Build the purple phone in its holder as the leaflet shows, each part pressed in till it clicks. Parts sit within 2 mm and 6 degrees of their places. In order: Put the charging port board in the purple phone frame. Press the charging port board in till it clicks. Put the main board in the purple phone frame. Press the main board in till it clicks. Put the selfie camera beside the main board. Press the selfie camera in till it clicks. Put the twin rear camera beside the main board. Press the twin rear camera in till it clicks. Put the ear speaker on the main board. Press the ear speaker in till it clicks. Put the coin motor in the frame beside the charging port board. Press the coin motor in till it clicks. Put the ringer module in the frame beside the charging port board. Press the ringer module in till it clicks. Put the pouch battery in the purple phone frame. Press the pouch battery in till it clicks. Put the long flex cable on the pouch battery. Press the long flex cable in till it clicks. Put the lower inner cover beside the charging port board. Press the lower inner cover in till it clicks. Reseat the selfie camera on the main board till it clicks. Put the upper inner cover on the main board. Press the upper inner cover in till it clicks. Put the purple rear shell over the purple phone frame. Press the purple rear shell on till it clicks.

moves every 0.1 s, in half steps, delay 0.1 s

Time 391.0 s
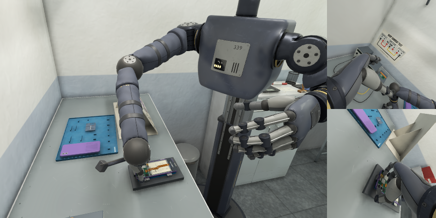C526 R486631380521597509468498595030t516517610i516578608m507545562r490543556l478541551e473546420 L539542329412532534536501593096t515512623i521394624m504394625r487393622l472396602e649580353

Rt500501500
R500504502
Rt501502500
Rt501503500
R500502500504500500500i500501500
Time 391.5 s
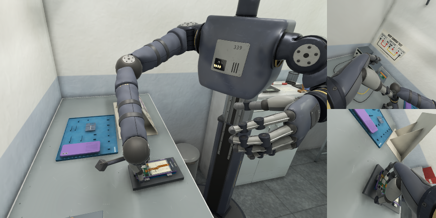C526 R486631380521597508468499595031t516515609i516577608m507545562r490543556l478541551e472546420 L539542329412532534536501593096t515512623i521394624m504394625r487393622l472396602e649580353

R500500500510500503500i500501500
R500498500512500505500t501504500i500501500
R502498500512500505500i500499500
R502496498510500503500i500499500
R502492496t501504500
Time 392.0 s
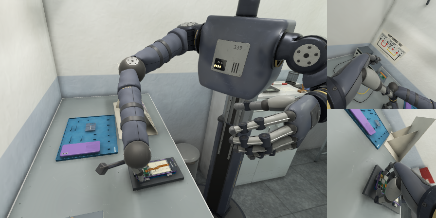C526 R486630380518597517468490594030t517516609i516577608m507545562r490543556l478541551e477547416 L539542329412532534536501593096t515512623i521394624m504394625r487393622l472396602e649580353

R500488496
R500484498500502500500t500503499
R504488504498518502500t499499498i499502501m500499505r500498503l500500501
R511492509496544506500t499497499i500502501m500499506r500499503l501498505
R515496511495560508500t499496499m500500506r500498507l500499504
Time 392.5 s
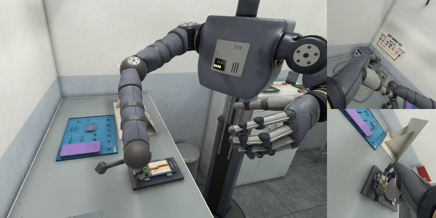C526 R487627380518598513484490598028t516518608i516579609m507544566r490542558l478541553e475546418 L539542329412532534536501593096t515512623i521394624m504394625r487393622l472396602e649580353

R515498511495566508500t499497500m500500506r500500504
R515500511497568510500m500500506r500500504l500500502
R515500511497568510500r500500502
R517500511499566510500r500500502l501500502
R517500511501566510500r500500502
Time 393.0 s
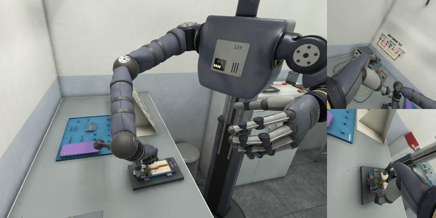C526 R491627383513599500540494591031t515516608i516579609m507544574r490541564l478540557e466548428 L539542329412532534536501593096t515512623i521394624m504394625r487393622l472396602e649580353

R517500509501568510500l501500502
R517498509503568508500r500499501
R517500509505566508500r500499501
R517500509505566508500l500499501
R513502507503554506500
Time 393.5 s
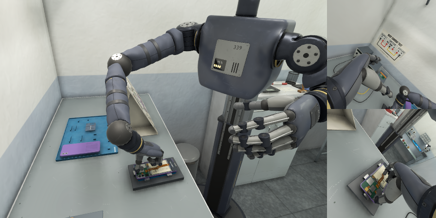C526 R496627385502600499590499544031t515516608i516579609m507544574r490540566l479540559e458549441 L539542329412532534536501593096t515512623i521394624m504394625r487393622l472396602e649580353

R508508505504536502500
R506508503502518500500
hold
hold
R498500500500500500500
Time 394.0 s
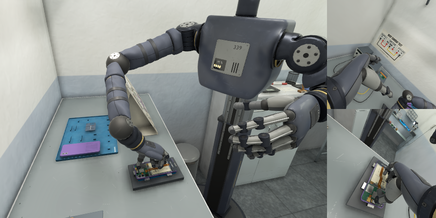C526 R497628386501600500596500528031t515516608i516579609m507544574r490540566l478539560e457549445 L539542329412532534536501593096t515512623i521394624m504394625r487393622l472396602e649580353

Ri500499499
R494502501t501504499i500495499
R484502499
R472502496
R464502495t501504500i501495500
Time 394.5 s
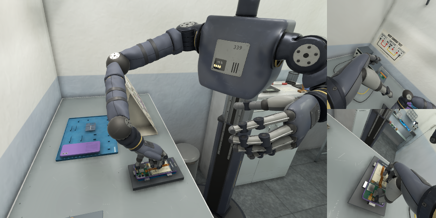C526 R494629386501600500596499528026t516519607i516575608m507544574r490540566l478539560e457550445 L539542329412532534536501593096t515512623i521394624m504394625r487393622l472396602e649580353

R460504495i501495500
R458504494t500503500
R458504494
R458504494t500502500
R464504495t500499499i500499499
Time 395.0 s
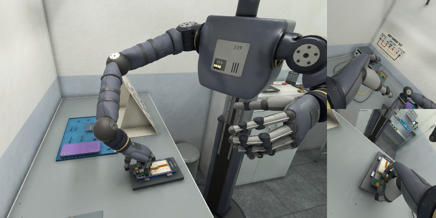C526 R482630384501600500596499528019t516523607i517570608m507544574r490540566l478539560e458550444 L539542329412532534536501593096t515512623i521394624m504394625r487393622l472396602e649580353

R472502496t500501499i500497499m500500499r500500499l501500499
R482502496t500500499i499500500m500500501r501500500l501500500
R492504497500500502500t500502500i500498500m500499500r500500499
R500508500i500502500r500500501
R500510502i500501500
